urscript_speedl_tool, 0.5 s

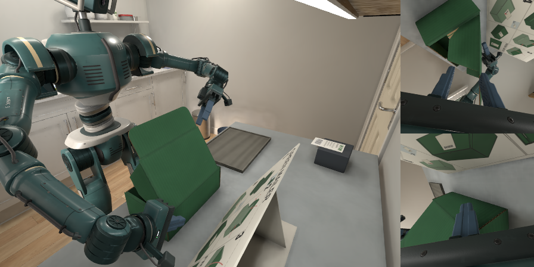R -60 442 383, 50 56 66, -33 83 -46, 0. L 3 290 696, -33 58 -74, 40 -63 -67, 45. Base. Camera 517, -1 45 89, 100 1 0

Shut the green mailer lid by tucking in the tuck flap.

speedl(in_tool([0.000, 0.000, 0.001, 0.00, 0.00, 0.00]), a=5) # right
rq_move(255) # right
speedl(in_tool([-0.046, 0.044, -0.015, -0.33, -0.52, -0.36]), a=5) # left
rq_move(150) # left
set_base([0.000, 0.000, 0.000])
